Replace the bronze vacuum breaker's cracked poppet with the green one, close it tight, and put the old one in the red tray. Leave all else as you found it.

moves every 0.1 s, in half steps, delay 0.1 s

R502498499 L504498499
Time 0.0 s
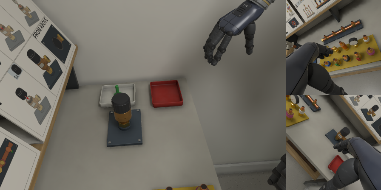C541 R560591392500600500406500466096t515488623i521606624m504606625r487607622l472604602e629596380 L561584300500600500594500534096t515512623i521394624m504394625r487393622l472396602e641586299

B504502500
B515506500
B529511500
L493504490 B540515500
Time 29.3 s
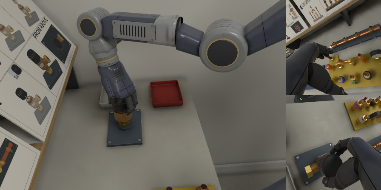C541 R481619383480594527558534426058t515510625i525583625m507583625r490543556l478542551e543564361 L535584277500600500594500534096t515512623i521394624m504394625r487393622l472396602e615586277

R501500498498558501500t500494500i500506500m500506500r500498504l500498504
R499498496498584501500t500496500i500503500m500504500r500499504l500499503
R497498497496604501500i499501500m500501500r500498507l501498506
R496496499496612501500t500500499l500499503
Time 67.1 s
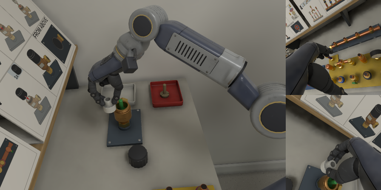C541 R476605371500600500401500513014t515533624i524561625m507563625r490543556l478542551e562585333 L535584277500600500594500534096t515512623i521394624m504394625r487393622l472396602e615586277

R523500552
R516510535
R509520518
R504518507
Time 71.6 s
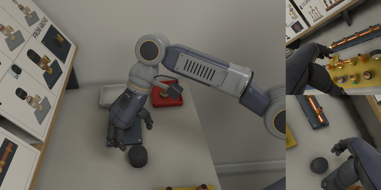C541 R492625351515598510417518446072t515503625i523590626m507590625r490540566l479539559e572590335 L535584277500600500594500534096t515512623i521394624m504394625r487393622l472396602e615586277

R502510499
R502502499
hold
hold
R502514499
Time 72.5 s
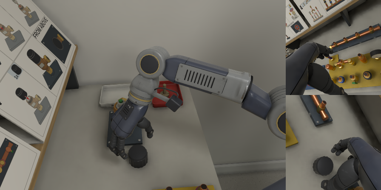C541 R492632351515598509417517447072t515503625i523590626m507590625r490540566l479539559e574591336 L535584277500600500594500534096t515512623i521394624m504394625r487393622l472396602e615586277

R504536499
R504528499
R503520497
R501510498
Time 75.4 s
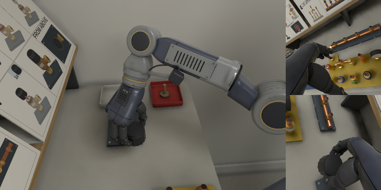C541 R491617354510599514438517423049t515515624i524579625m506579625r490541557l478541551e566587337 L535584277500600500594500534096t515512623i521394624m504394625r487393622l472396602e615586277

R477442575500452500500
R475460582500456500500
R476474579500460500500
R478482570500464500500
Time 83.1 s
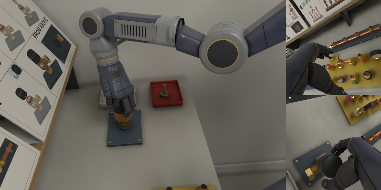C541 R481619383480594528554534423068t515505624i523588625m507588625r490541567l479539560e543565360 L535584277500600500594500534096t515512623i521394624m504394625r487393622l472396602e615586277

hold
R502498499
Rt500504500i501496500m500496500
Rt500511500i501488500m500488500
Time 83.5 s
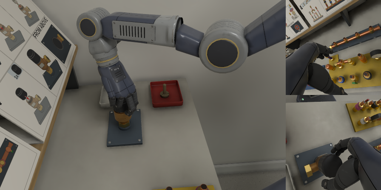C541 R481619383478594526562534429068t515505624i523588625m507588625r490541567l479539560e543564360 L535584277500600500594500534096t515512623i521394624m504394625r487393622l472396602e615586277

Rt500511500m500488500
R504498499500502500500t500503500i500499500m500499500r500500499
R502498499501504502500t501513499i499496500m500496499r500500498l500501498
R502498499501508502500t502525496i498490499m499490497r500500497l500500497
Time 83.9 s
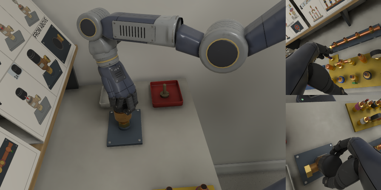C541 R481619383478594526561534428057t515511625i524582626m507582626r490541566l479539560e543565360 L535584277500600500594500534096t515512623i521394624m504394625r487393622l472396602e615586277

R501498498500516500500t503530494i498485498m499486496r500500497l501500497
R501498498500534500500r500500497l501500497
R501498496501556502500t503532493i498481497m500483496r500500497
R499498496502580501500r500500497l500500498
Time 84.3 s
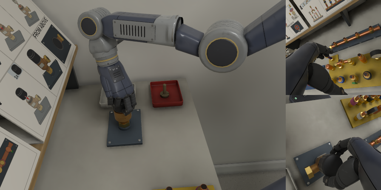C541 R481619383482594528550533420053t515514624i524582625m506581625r490541563l479539557e543565360 L535584277500600500594500534096t515512623i521394624m504394625r487393622l472396602e615586277

R497498497502598499500r500500497l500500498
R495498497500606500500e508518477
R496498499501608502500t503531493i499484498m500485497r500501497l500501498
R496496501502608501500
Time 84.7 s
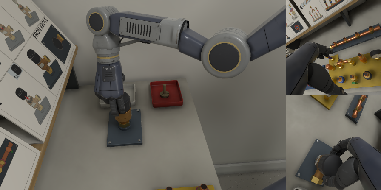C541 R480619383505594533487533407053t515513625i524581625m506581625r490540560l479539554e544568357 L535584277500600500594500534096t515512623i521394624m504394625r487393622l472396602e615586277

R496496501502608499500t502529494i498485498m500486497r500501498l500501498
R498498501502606499500t502528494i498485498r499501498
R499498502502606499500l500501499
R499498502502608499500t503527494i498486498m500486497r499501499l500501499
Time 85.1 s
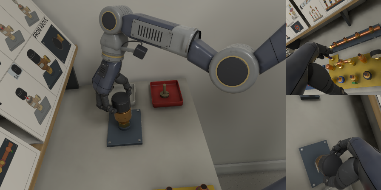C541 R480619383528594519423534446053t514513625i524581625m506581625r490541557l479540552e548574351 L535584277500600500594500534096t515512623i521394624m504394625r487393622l472396602e615586277

R501498504502608499500
R501498504502606499500e507506465
R503496503501606498500t504527495m500487497r500501499
R505496503501608498500t504526495i499487498
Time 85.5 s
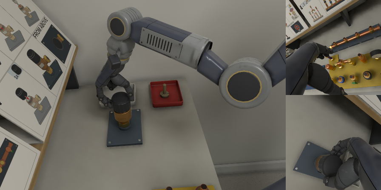C541 R480619383533594492408533520053t514512624i524581625m506581625r490542556l478541551e551577344 L535584277500600500594500534096t515512623i521394624m504394625r487393622l472396602e615586277

R505498503499608498500
R506496500499606498500
R506496500499606498500
R506496498499608498500
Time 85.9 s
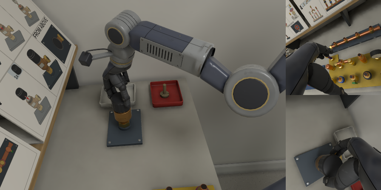C541 R481619384517594470452534581053t514512624i524580625m506581625r490543556l478541551e551577338 L535584277500600500594500534096t515512623i521394624m504394625r487393622l472396602e615586277

R508496498499608498500
R507496496499606498500
R507496496498606499500
R505496495498608499500
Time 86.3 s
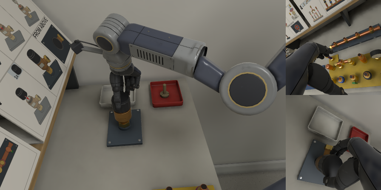C541 R481619383487594469535534587053t514512624i524580625m506581625r490543556l478541551e546570336 L535584277500600500594500534096t515512623i521394624m504394625r487393622l472396602e615586277

R505496495498608499500
R504496493498608501500
R504496493498600501500
R503496495498562501500
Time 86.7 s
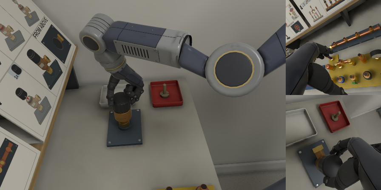C541 R481619383470594485584534542053t514513624i524581625m506581625r490543556l478541551e540564338 L535584277500600500594500534096t515512623i521394624m504394625r487393622l472396602e615586277

hold
hold
Rt505527495
Rt503520497i498490499m500490498
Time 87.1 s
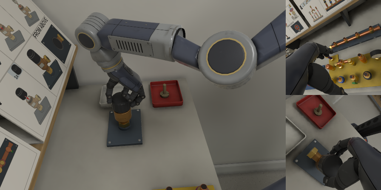C541 R481619383467594494592534518053t514513624i524581625m506581625r490543556l478541551e538561339 L535584277500600500594500534096t515512623i521394624m504394625r487393622l472396602e615586277

Rt501507500i499496500m500497500
R502496499501496502500t499499500i500501500m500501500
R502496499501492502500t500498500i500502500m500502500
R502498499501484502500t500497500i500503500m500503500
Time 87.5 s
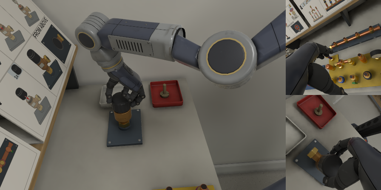C541 R481619383467594493592534519056t515512624i524582625m506582625r490543556l478541551e538561339 L535584277500600500594500534096t515512623i521394624m504394625r487393622l472396602e615586277

R501498502500464500500t500496500i500503500m500504500e504506493
R501498504500444500500t500493500i500506500m500507500r500498504l500499504
R501498502500420500500t500495500i500504500m500505500r500499504l500499503
R501498502500402500500t500498500m500502500r500498507l501498506
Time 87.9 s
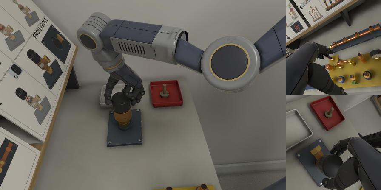C541 R481619383469594485584534543065t514507624i524586625m506587625r490542556l478541551e540563338 L535584277500600500594500534096t515512623i521394624m504394625r487393622l472396602e615586277

R499498502500394500500m500499500l500500503
R496498501500392500500r500500504l500500503
R496498499500392500500r500500502l500500502
R498498499500392500500r500500502
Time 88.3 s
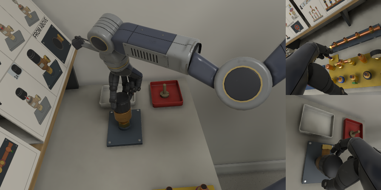C541 R480619383489594467529534589069t514505624i524589625m506589625r490541563l478540557e546571336 L535584277500600500594500534096t515512623i521394624m504394625r487393622l472396602e615586277

R498498499500394500500r500500502e518518505
R497498497501394502500r500500502l501500501
R496498495501392502500
R498498494500392500500
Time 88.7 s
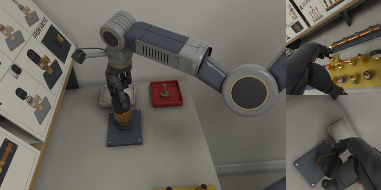C541 R480619383516594470455534582069t514505624i524589625m506589625r490541566l478540558e551576338 L535584277500600500594500534096t515512623i521394624m504394625r487393622l472396602e615586277

R500498494500394500500l500499501
R500498494500394500500
R502498493500392500500
R504498493501392502500
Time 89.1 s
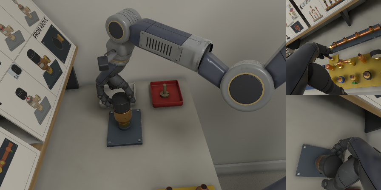C541 R480619383534594491409535523069t514505624i524589625m506589625r490541566l479539560e551577343 L535584277500600500594500534096t515512623i521394624m504394625r487393622l472396602e615586277

R506498492500392500500
R505498495500392500500
R505498495498394501500
R509498493498394501500e480472526
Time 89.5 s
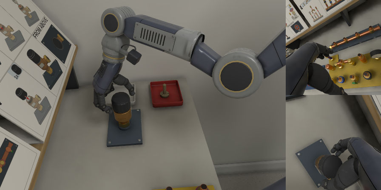C541 R480619383529594519421535449069t514505624i524589625m506588625r490541566l478539560e548574351 L535584277500600500594500534096t515512623i521394624m504394625r487393622l472396602e615586277

R509498495500394500500e479472522
R510498497501392502500
R510496499500392500500
R509496502500394500500
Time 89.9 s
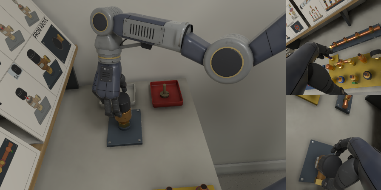C541 R480619382506594534484534408069t514505624i524589625m506588625r490541566l478539560e545569356 L535584277500600500594500534096t515512623i521394624m504394625r487393622l472396602e615586277

R509498502498394501500
R509498502498400501500
R506498500500438500500
hold
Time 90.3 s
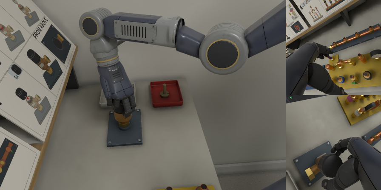C541 R481619383480594527555534424069t514505624i524589625m506588625r490541566l478539560e543565360 L535584277500600500594500534096t515512623i521394624m504394625r487393622l472396602e615586277

R503498497500498500500
hold
Rt501504500i500496500m500496500
Rt501512500i500488500m500488500
R502496499500502500500i500488500m500488500
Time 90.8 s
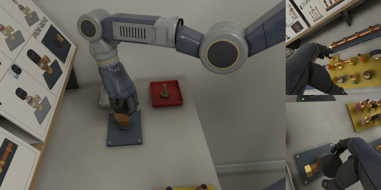C541 R481619383478594525562534429067t515506624i524588625m506588625r490541566l478539560e543565360 L535584277500600500594500534096t515512623i521394624m504394625r487393622l472396602e615586277

R502496499500504500500t500503500i499498500m500498500
R502498499501504502500t501514499i499496500m500496499r500500498l501501498
R502498499501508502500t502526496i498489499m500490497r500500497
R501498498500514500500t502531494i498485498m500486496l501500497
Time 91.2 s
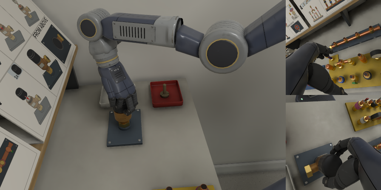C541 R481619383478594526560534428056t515511625i524583626m506582626r490541566l479539559e543565360 L535584277500600500594500534096t515512623i521394624m504394625r487393622l472396602e615586277

R501498498500534500500r500500497l501500497
R501498496502558499500t503532492i498482497m499483496r500500497
R499496496502580501500r500500497l500500498
R497496497501598502500r500500497l500500498
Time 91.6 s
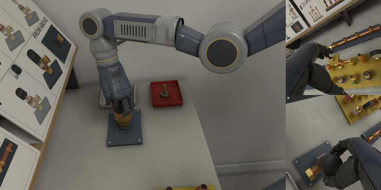C541 R481619383486594531539534414053t514513625i524581625m506581625r490540562l479539556e543565359 L534584277500600500594500534096t515512623i521394624m504394625r487393622l472396602e615586277

R495496497501606502500
R496496499502608501500t503531493i499483498m500484496r500501497l500501498e511522472
R496496499502608501500t502529494i499484498m500485497l500501498
R496496501502606499500t502528494i499485498m500486497r500501498
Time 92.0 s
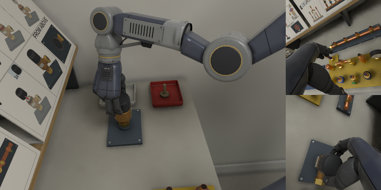C541 R480619383512594531468533411053t515513624i524581625m505581625r490540559l479540554e545569356 L535584277500600500594500534096t515512623i521394624m504394625r487393622l472396602e615586277

R498496501502606499500t502526495i499486498m500487497r500501498l500501498
R499498502502608499500t502525495i498487498
R499498502502608499500t502524496m500488498l500501499
R501496502502606499500t503524496i498488499r499501499
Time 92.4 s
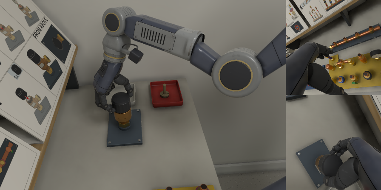C541 R480619383531594512413533463053t514513624i524581625m506581625r490542557l478541551e549575349 L535584277500600500594500534096t515512623i521394624m504394625r487393622l472396602e615586277

R501496504501606498500m500489498
R503496503501608498500e501500466
R505496503501608498500
R505496503501606498500t503527495i499487498m500487497r500501500
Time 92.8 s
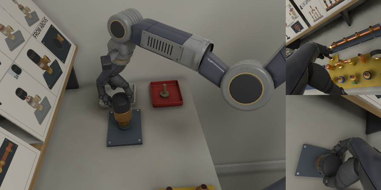C541 R480620383530594485414534538053t514512624i524581625m506580625r490542556l478542551e552577342 L535584277500600500594500534096t515512623i521394624m504394625r487393622l472396602e615586277

R506496500501606498500t503528495i499486498
R506496500499608498500
R506496500498608499500
R508496498499606498500
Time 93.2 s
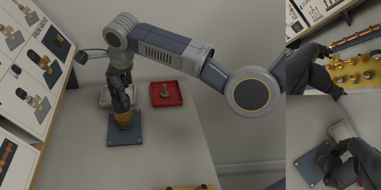C541 R481620384510594468469534589053t514512624i524580625m505580625r490543556l478542551e551576337 L535584277500600500594500534096t515512623i521394624m504394625r487393622l472396602e615586277

R507496496499606498500
R507496496498608499500
R507496496498608499500
R505496495498606499500
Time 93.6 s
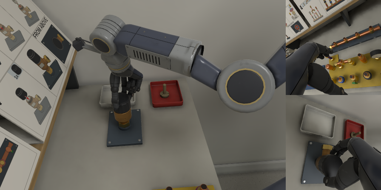C541 R481620383483594471544534583053t514513624i524581625m505581625r490543556l478542551e546570336 L535584277500600500594500534096t515512623i521394624m504394625r487393622l472396602e615586277

R504496493498606501500
R504496493498600501500
R503496495496562501500
R501496498499522502500
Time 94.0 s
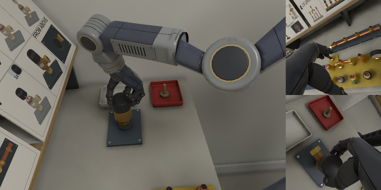C541 R481620383468594491590533527053t514513624i524581625m506581625r490543556l478542551e539562339 L535584277500600500594500534096t515512623i521394624m504394625r487393622l472396602e615586277

Rt505527495
hold
R502496499t503521497i499489499m500490498
R502496499499498502500t500507500i500496500m500497500
